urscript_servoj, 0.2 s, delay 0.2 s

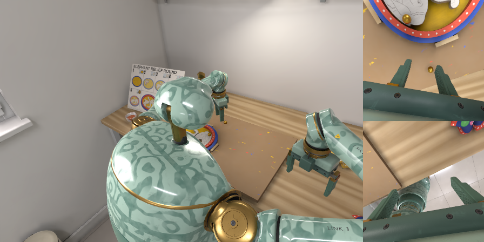R joints 131 56 -96 125 -108 116 -150, 416 -228 996, 0 0 -100, 0 -100 0, 110. L joints 82 50 -53 96 133 -142 -108, 548 313 901, 0 -1 -100, 38 92 -1, 50. Torso joints 208. Base. Camera -104 -430 1597, 40 71 -58, 81 -57 -13
servoj([2.2857, 0.9816, -1.6784, 2.1806, -1.8796, 2.0309, -2.6199]) # right
rq_move(0) # right
servoj([1.4267, 0.8655, -0.9240, 1.6697, 2.3184, -2.4817, -1.8812]) # left
rq_move(138) # left
set_torso([0.208])
set_base([0.000, 0.000, 0.0000])

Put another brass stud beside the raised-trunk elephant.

servoj([2.2848, 0.9822, -1.6784, 2.1802, -1.8791, 2.0301, -2.6203]) # right
servoj([1.4783, 0.7213, -0.8913, 1.3639, 2.1905, -2.4906, -1.9020]) # left
set_base([0.000, 0.000, -0.0001])
